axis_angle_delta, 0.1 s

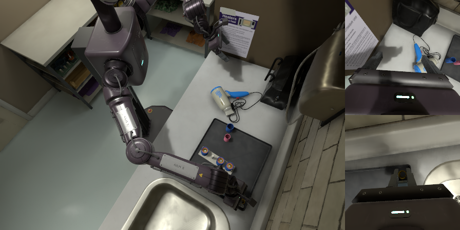R 617 -615 968, 44 -24 -87, -48 -88 0, 20. L 554 87 1151, 64 -4 -77, -6 -100 0, 110. Base. Camera 428 -661 1907, -15 44 -89, 99 8 -12

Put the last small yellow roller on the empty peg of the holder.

right position: -0.5 0.8 4.2; rotation: 0.53 0.81 -0.27 0.1; gripper: 1.6
left position: 0.0 0.0 0.0
base: 0.0 0.0 0.0
